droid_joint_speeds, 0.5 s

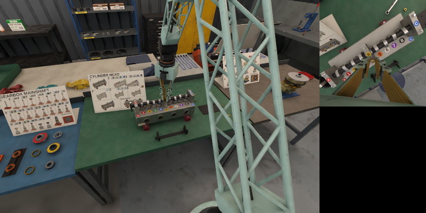R joints 4 37 108 0 36 -144, 761 -56 1015, 0 0 -100, -65 -76 0, 19. Torso joints 186. Base. Head -16 43. Camera 60 187 1621, 70 -20 -68, -27 -96 0

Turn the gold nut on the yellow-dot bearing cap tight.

[0.00, 0.00, 0.00, 0.00, 0.00, -0.09, 1.00, 0.000, 0.000, 0.000, 0.000, 0.00, 0.00]
